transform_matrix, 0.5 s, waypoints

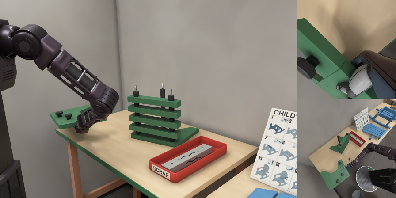R 506 -181 843, 90 42 16, 17 1 -99, 17, tips 13 18 104, 18 48 107, 3 47 106, -10 46 102, -23 44 92. Base. Camera -761 -520 1290, 97 -1 -26, -2 -100 -4
matrix: 0.412 0.169 0.896 0.506 -0.909 0.012 0.416 -0.181 0.060 -0.986 0.159 0.843; gripper: 0.017; thumb: 0.013 0.018 0.104; index: 0.018 0.048 0.107; middle: 0.003 0.047 0.106; ring: -0.010 0.046 0.102; little: -0.023 0.044 0.092
base: 0.000 0.000 0.000

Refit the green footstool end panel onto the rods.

matrix: 0.845 0.145 0.515 0.531 -0.532 0.129 0.837 -0.192 0.055 -0.981 0.186 0.983; gripper: 0.001; thumb: 0.016 0.056 0.087; index: 0.015 0.018 0.089; middle: 0.004 0.029 0.096; ring: -0.009 0.038 0.098; little: -0.021 0.040 0.091
